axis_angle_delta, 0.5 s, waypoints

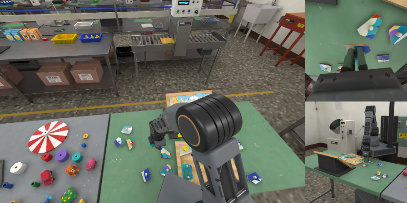R 309 291 84, 0 1 -100, -70 -71 -1, 11. Base. Camera 13 197 776, 63 26 -74, 38 -92 0

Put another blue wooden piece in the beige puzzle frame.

position: 0.9 -14.9 -0.3; rotation: -0.69 -0.15 -0.71 0.7; gripper: 0.0
base: 0.0 0.0 0.0
